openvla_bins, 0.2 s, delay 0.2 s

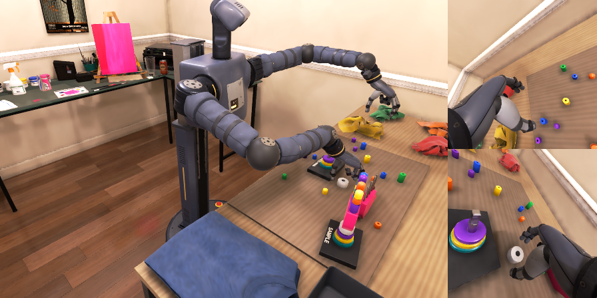R 464 108 1061, 4 86 51, 100 -5 0, 68, tips 15 5 125, 24 88 126, 7 88 126, -10 40 66, -21 39 59. L 671 -162 1184, -1 86 51, -89 -25 39, 76, tips 15 -1 124, 24 -92 125, 6 -92 125, -10 -40 66, -22 -39 60. Base. Camera 1458, 1 -86 -51

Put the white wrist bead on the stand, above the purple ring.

128 131 130 128 128 128 93 128 133 128 128 121 128 128 125 128 128 128 128 128 128 128 128 128 128 128 128 128 202 128 128 128 128 128 128 128 128 128 128 128 128 128 128 128 128 128 128
